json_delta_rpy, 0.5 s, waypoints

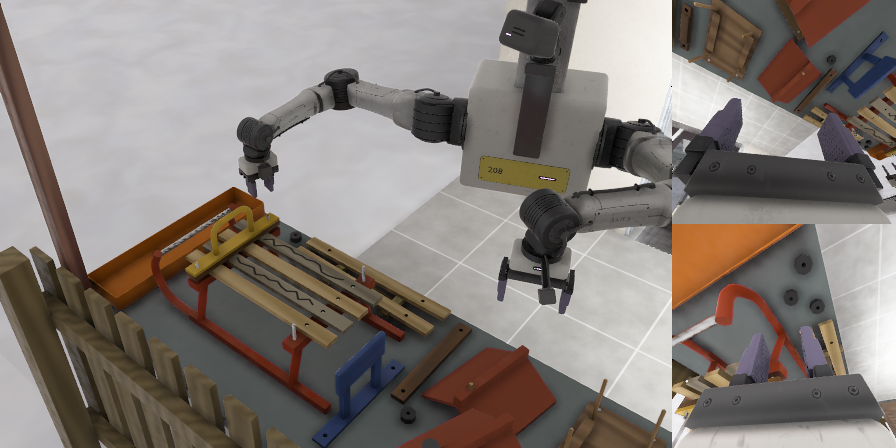R 122 -685 195, 0 0 -100, -79 61 -1, 40. L 599 63 436, 0 0 -100, 0 -100 0, 94. Base. Camera 1547 32 1298, -74 -26 -62, -32 95 -2

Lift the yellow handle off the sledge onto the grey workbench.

{"right": {"position": {"x": 90.2, "y": -4.2, "z": 87.3}, "rotation": {"roll": 0.2, "pitch": 0.1, "yaw": -30.4}}, "left": {"position": {"x": 0.1, "y": 0.0, "z": -0.1}}, "base": {"forward": -0.1, "left": -0.1, "turn_left": 0.0}}
